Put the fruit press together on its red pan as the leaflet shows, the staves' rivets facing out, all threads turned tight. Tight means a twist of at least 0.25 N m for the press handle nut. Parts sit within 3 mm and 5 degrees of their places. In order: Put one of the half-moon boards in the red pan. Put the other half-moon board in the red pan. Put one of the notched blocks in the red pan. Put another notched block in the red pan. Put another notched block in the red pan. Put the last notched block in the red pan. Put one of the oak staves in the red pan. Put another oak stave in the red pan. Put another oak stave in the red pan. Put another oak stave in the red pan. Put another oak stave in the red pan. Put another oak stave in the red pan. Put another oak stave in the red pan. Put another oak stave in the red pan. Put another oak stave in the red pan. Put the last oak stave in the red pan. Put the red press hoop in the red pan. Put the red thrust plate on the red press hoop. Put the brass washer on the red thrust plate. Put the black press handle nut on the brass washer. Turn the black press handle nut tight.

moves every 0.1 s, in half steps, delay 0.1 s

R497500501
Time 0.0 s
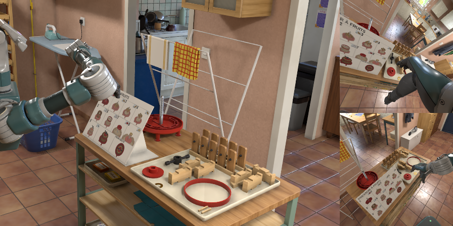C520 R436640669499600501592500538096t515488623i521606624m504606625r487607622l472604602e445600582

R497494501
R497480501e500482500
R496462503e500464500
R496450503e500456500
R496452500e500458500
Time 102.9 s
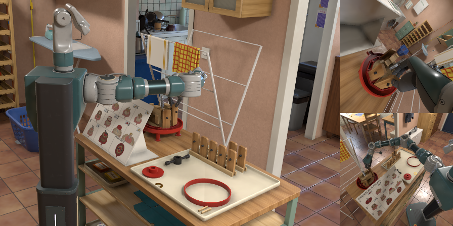C520 R514679766496598520417486553007t514536624i523558625m506558625r490543556l478542551e525623667

hold
hold
R497498497
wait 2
R495500496
R493504497500502500500
R493506497
R494508498
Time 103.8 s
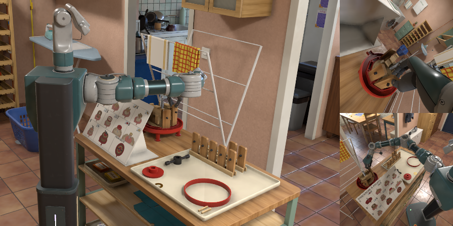C520 R514680766496598520417486554007t514536624i523558625m506558625r490543556l478542551e525623666

R496508498
R498508499
R499508497
R497508497
R497508497
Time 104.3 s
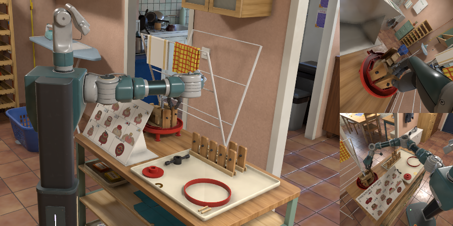C520 R514683766496598520417486554007t514536624i523558625m506558625r490543556l478542551e525624667

R497508497
R496508498
R496508498
R497506497
hold
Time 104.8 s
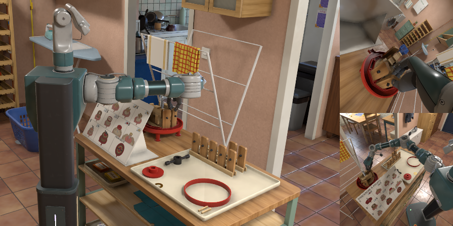C520 R514685766496598520417485554007t514536624i523558625m506558625r490543556l478542551e524625667

hold
hold
R498500499498500499500t501509497i499495498m500496498
Rt501500500i500499500m500499500
R497496497t500499500i500501500m500501500
R498492495t500499500i500502500m500502500
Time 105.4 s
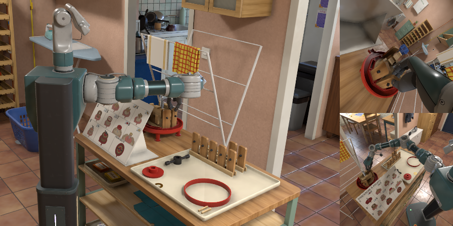C520 R514685767496598520417486554008t514535624i523559625m506558625r490543556l478542551e524625668

R497476497t500499500i500503500m500503500
R500462494500498500500t500498500i500503500m500503500
R511460474498484499500t500492500i500508500m500508500r500498504l500499503
R521470453496466498500t501491500i500508500m500508500r500499503
R531488439493448497500r500498507l501498506
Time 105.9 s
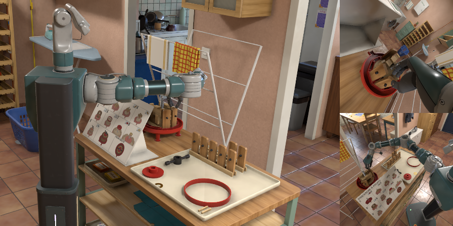C520 R515679764496598519415487550017t514531624i523564626m506563625r490543557l478541551e525623666

R533502436489436495500r500500504l500499504
R530508437488428493500r500500504l500500503e477498557
R529508438490426492500r500500502l500500502e474496559
R527506438490424492500r500500502e475498550
R529506434491426490500e482500538
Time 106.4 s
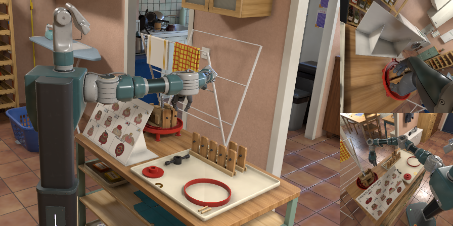C520 R524679748493599508400493497030t515525624i523570626m506569625r490541564l478540557e522623674

R530508430494428489500r500499501l501500501e493498517
R533510425494432489500r500499501e502496494
R537510414495448491500e516498466
R542514407498468495500l500499501
R541518409499484497500
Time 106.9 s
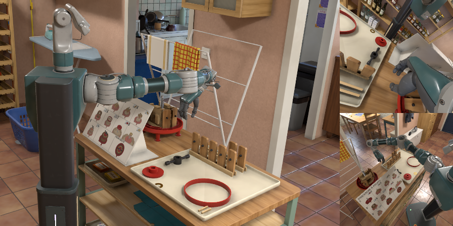C520 R533682730499600500419499441030t515525624i523570626m506569625r490540565l479540559e522622673

R535520426
R521524454
R506526479
R499518493
hold
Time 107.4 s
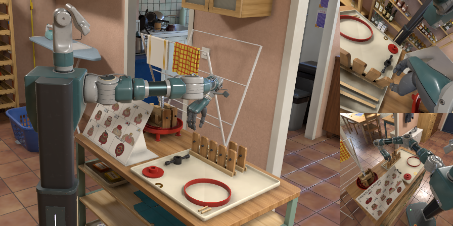C520 R541688714500600500423500436030t515525624i523570626m506569625r490540566l478539560e526624661

hold
hold
R499504497t500505500i500494500m500495500
R501512498
R500518500i500494500m500495500
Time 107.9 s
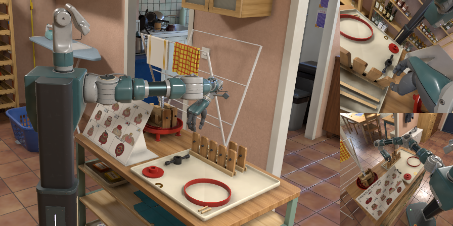C520 R541690714500600499423500436025t515527624i523567626m506567625r490540566l478539560e526624661

R498522499t500504500i500494500m500495500
R497520497i500494500m500495500
R497516497503498499500t500504500i500494499m500495500
R497510497t500504500i500494499m500495500
R497502497500500500500t500504500i500494500m500495500
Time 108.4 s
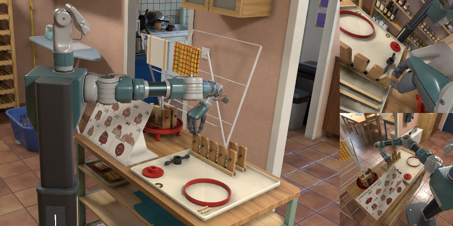C520 R542695714501600500424501435010t515533624i523557625m506559625r490540566l478539560e526625662

Rt500499500i500501500m500495500
R498500499m500495500
R499500497t501508498i499496499m500498499l500501499
Rt501517495i499492498m500496497r500500497l501501498
Rt502522492i498489496m499494495l501501497
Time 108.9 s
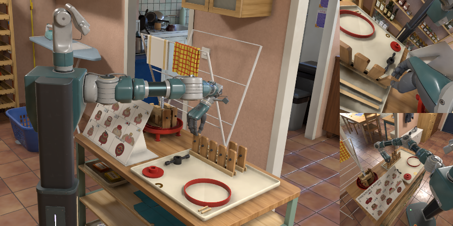C520 R542695714500600500424500435007t515533624i523555626m506555626r490540565l478539559e526626663

Rt502520493m499492496r500500497
R497496497i498490496r500500497l500500498
R496484498r500500497l500500498
R496468498r500500497l500500498
R491444501500504500500
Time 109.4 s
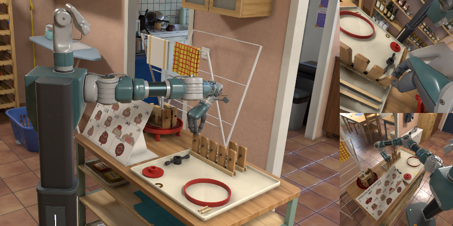C520 R542693714500600500424500435005t515535624i524555625m506555625r490540560l479540555e526625662

R478428506500510500500r500501497l500501498
R449424525501520498500
R421430541500530500500
R402442551500540500500r500501498l500501498e498486506
R397452553500544500500e498488506
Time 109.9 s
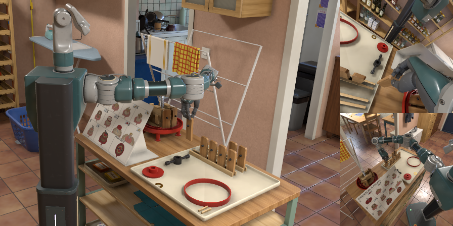C520 R530676721501600500414501449005t515535624i524555625m506555625r490541557l478541553e527623659

R397458553500548500500e498488506
R400462554501550503500r499501499
R404462560501552503500
R410462567502554501500
R420460575502556501500
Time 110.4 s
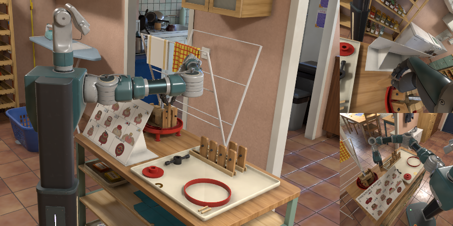C520 R504665736501600499400501492004t515535624i524555625m506555625r490543556l478542551e526620661

R430460582502556501500
R441460588502556501500e483476541
R450460596502556501500
R461458601503556499500
R471462605501556498500
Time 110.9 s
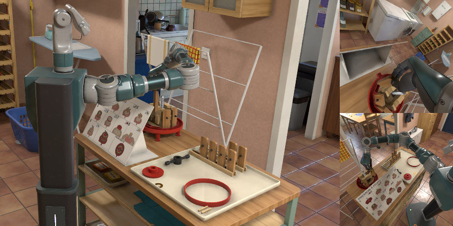C520 R488655759500600499409500541004t515535624i524555625m506555625r490543556l478542551e522615671

R482468609501556498500
R488478614503554499500e454474570
R497502613503552499500e449482572
R504530607503550499500e448496570
R514568588503546499500e459516554
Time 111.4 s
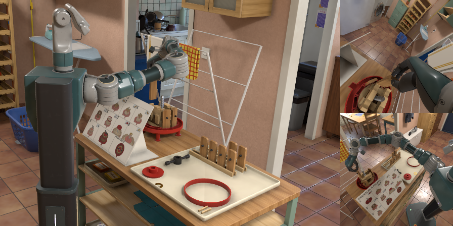C520 R484651789499600498438501579004t515535624i524555625m506555625r490543556l478542551e512608689

R520592562503542497500
R522598535502534496500
R521588517502526496500
R516568504501516498500
R509546499503508499500
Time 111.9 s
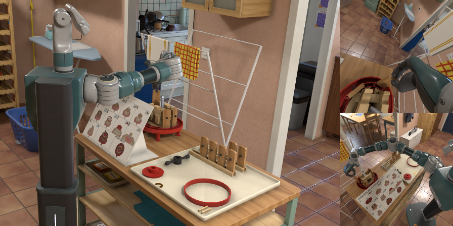C520 R489673801499600499465501594004t515535624i524555625m506555625r490543556l478542551e505614698

R505522498
R499506497t502518494i498489496
hold
hold
hold
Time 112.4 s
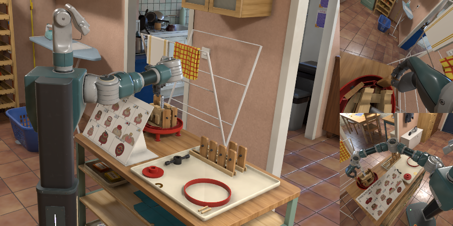C520 R490677801500600500467500594004t515535624i524554625m506555625r490543556l478542551e506617698

R499502493500502500500
R498504488502504501500
R497504486504504502500
R496504488504504500500
R497506490503504499500
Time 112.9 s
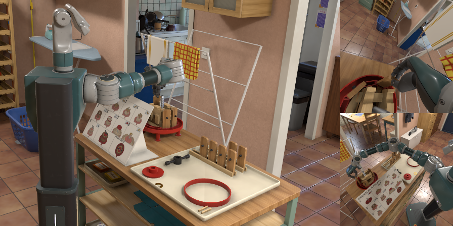C520 R490678800499600501469498595004t515535624i524554625m506555625r490543556l478542551e507617696

R498508495
R496508498e495502507
R496508498e495504507
R497508497e496504505
R498510495
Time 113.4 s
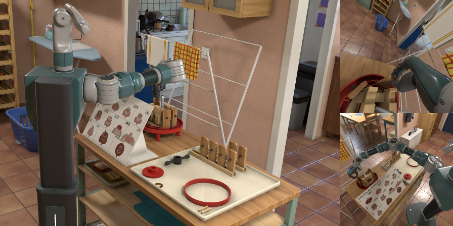C520 R490681800499600502471498596004t515535624i524554625m506555625r490543556l478542551e508617695

R497508497
R497508497
R497508497
R497508497
R497506497t503519493i497489495
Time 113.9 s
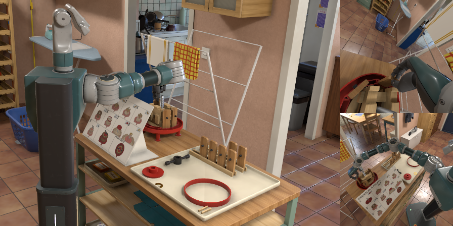C520 R490684799499600502471498596004t515535624i524554625m506555625r490543556l478542551e508618695

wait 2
R497500497t502510497i498495498m500497498
Rt500500501i501500500m500499500
R498496495t500499500i500501500m500501500
R498492495t500499500i500501500m500502500
R497476497t500499499i500502500m500502500
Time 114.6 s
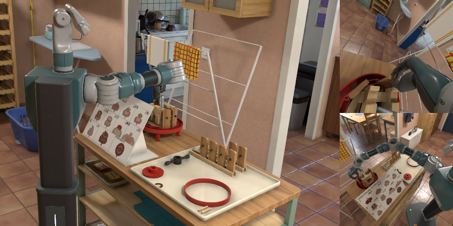C520 R490684799499600502471498596008t515533625i524555625m506556625r490543556l478542551e508618695

R500456496500498500500t500498500i500503500m500503500
R508434481500490500500t500492500i500511500m500509500r500500503l501498502
R520424461498478499500t500491500i500513500m500511500r500499504l501498503
R537434435498466499500t500494500m500509500r500498507l501498506e533492457
R549450416496458498500r500499504e536498448
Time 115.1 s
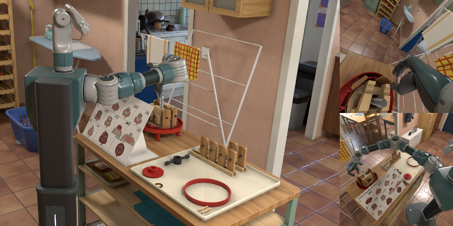C520 R493670794500600501460499592027t514525625i524567625m506567625r490542559l479540554e511615691

R554468405496452498500e536506450
R554480405496448498500r500500502l500500502e530512454
R554492405494444498500e521512463
R553498407495442496500r500500502l500500502
R552502409495442496500r500500502
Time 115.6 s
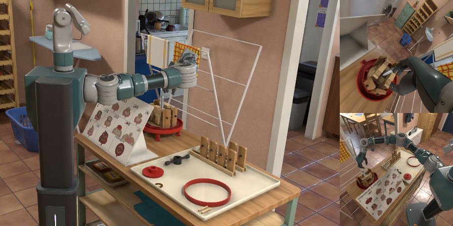C520 R508664770502600499424502565030t514524625i524569625m506569625r490541564l478539558e520616677

R552508409495442496500
R551514411495442496500
R549518410497440497500r500499501
R549522410498440495500
R549526412498442495500e508502481
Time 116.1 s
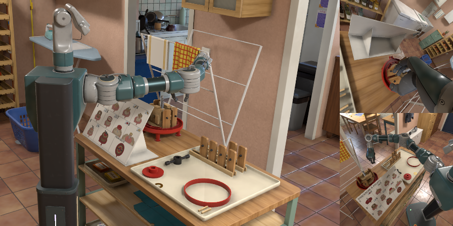C520 R523667748506600500402506517030t514524625i524569625m506569625r490540566l478539560e523619670

R549532412498442495500
R551536413498444495500
R551540411498446495500
R549542410500448496500
R550544408502450496500
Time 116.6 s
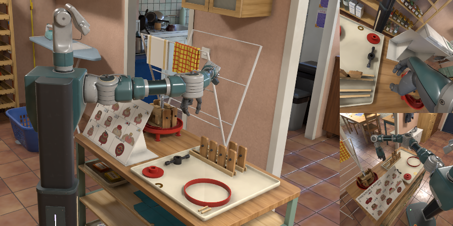C520 R537676725510599504406511467030t514524625i524569625m506569625r490540566l478539560e526621661

R549542412502454496500
R542538422500464496500
R533534434500474496500
R522528451501484498500
R514520467500492500500
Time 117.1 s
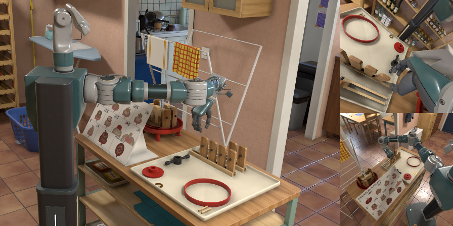C520 R549686705511599508423514438030t514524625i524569625m506569625r490540566l478539560e529625647

R505510483
hold
R496500498
hold
hold
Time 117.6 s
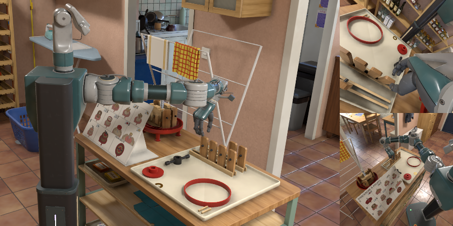C520 R550689702511599508424514436030t514524625i524569625m506569625r490540566l478539560e529625644

hold
R500504500t501506500i500495500m500495500
R502512501
R502518501501500498500t500506500i500495500m500495500
R500522500t500505500i500495500m500495500
R499520497t500505500i500495500m500495500
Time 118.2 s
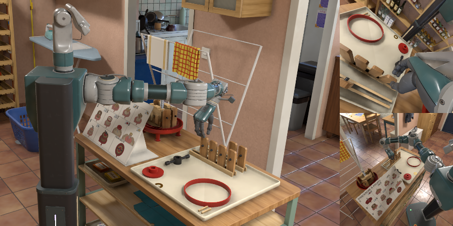C520 R551692703511599509424514436019t515530625i524564625m506564625r490540566l478539560e529625646

R499516497t500505500i500494500m500495500
R497508497t500505500i499494500m500495500
R496504498t500506500i499494500m500495500
Rt500502499i500499499m500500499
Rt501509496i499497498m500498498r500500499l501500499
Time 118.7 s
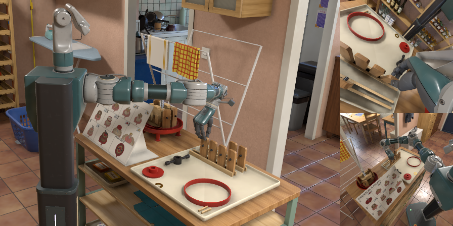C520 R551695703511599509424514436007t515535626i524557626m506557626r490540566l478539560e529625646

Rt501517494i499494497m500495497r500500497l501500497
Rt502520493i498490497m500492497
Rr500500497l501500497
Rt502517493r500500497
R499500497m499492496r500500497l501500498
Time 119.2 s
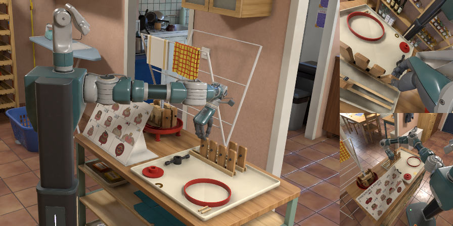C520 R551695703511599509424514436005t515537624i524557626m507557625r490540563l479539556e529625647

Rr500500497l500500498
hold
Rt502518493r500501497l500500498
hold
hold
R496492498m500493497r500501499l500501499
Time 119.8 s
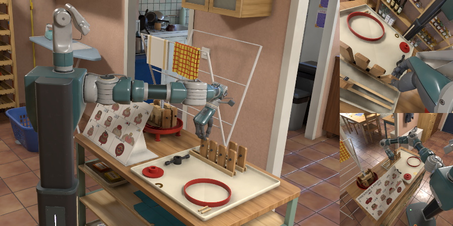C520 R551695703511599509424514436005t515537624i524557626m506557624r490540558l479539553e529625647

R498476499
R496452500
R491428501i498491496r499501499l500501499
R488432502
R488458502
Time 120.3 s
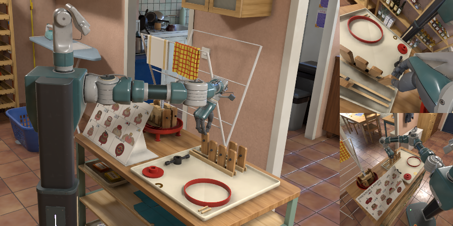C520 R550686703511599509424514436004t515538624i524556625m507557624r490541557l478540552e529625645

R488480504r500502499l500501500
R488486504
R488486504
R486486503
R486484503
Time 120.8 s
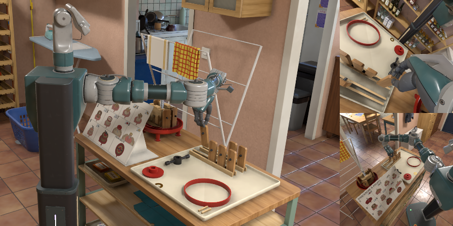C520 R548679705512599509424514436003t515538624i523556625m507557625r490543556l478542551e529625645

R486484503
R488486504
R488486504
R488486504
R488484504
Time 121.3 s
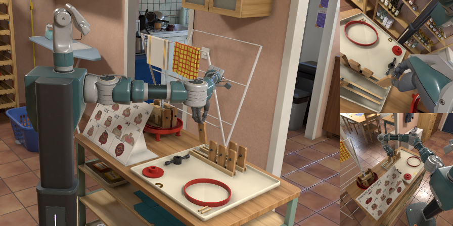C520 R545676706511599509424514436003t515538624i523556625m507557625r490543556l478542551e529624645

R486484503
R485486505
R487486506
R473480513502502501500e498496510
R435464532500508500500e497492518
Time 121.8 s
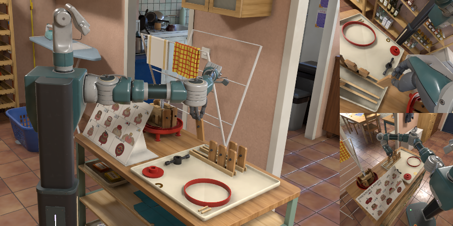C520 R542672708511599509424514436003t515538624i523556625m507557625r490543556l478542551e529624646

R400452550500518500500
R385456559499526502500
R385468561498532504500
R388478564499536502500
R390484568499538502500t502516494
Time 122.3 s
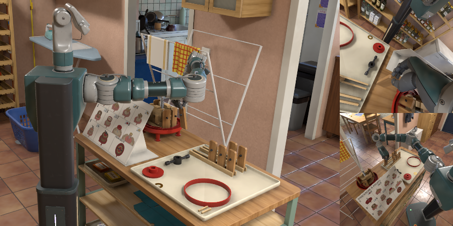C520 R519663721512599506414513450003t515538624i523556625m507557625r490543556l478542551e528622654

R393490571500542504500e484472550
R398496575500544504500e479424547
R403498579501544503500e474432552
R404502588502548501500
R409510592501548503500
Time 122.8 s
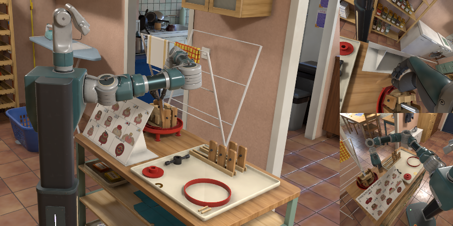C520 R492661740511599501402511484003t515538624i523556625m507557625r490543556l478542551e523611667

R419518592503546503500
R426522597503544503500e459486570
R431528601503542503500e450486575
R437532606504542502500
R456538609504540502500
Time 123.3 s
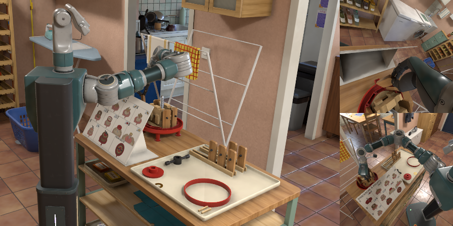C520 R471666765508600496403509524003t515538624i523556625m507557625r490543556l478542551e513606686

R485540611504536502500
R520540599504532502500
R555530567504526500500
R570520535503518499500
R562510512503510499500i499492497m499492496
